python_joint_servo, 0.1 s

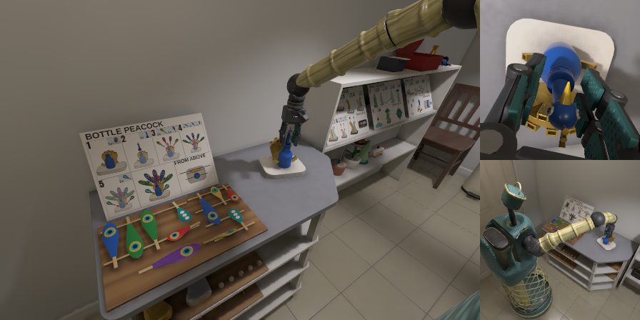R joints 123 33 19 79 -42 -55 32, 857 -433 941, -2 2 -100, 35 94 1, 42. Torso joints 676. Base. Camera 204 158 1376, 74 -40 -54, -45 -89 4
arm.servo_j([2.146, 0.571, 0.332, 1.372, -0.733, -0.951, 0.550])
arm.gripper.move(0.042)
torso.move(0.676)
base.move(0.000, 0.000, 0.000)

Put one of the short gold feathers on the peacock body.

arm.servo_j([2.188, 0.576, 0.339, 1.376, -0.732, -0.995, 0.552])
torso.move(0.675)
